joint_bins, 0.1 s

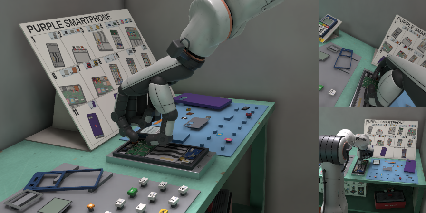R joints 1 7 110 3 28 -8, 671 41 792, 4 15 -99, 100 -8 3, 10, tips 25 43 155, 25 86 157, 9 62 105, -14 57 94, -31 55 85. Torso joints 254. Base. Camera 281 654 1098, 47 -83 -30, -88 -47 -5

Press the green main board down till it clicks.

130 128 128 135 129 122 9 128 128 128 129 127 128 128 128 128 128 128 128 128 128 128 128 128 128 128
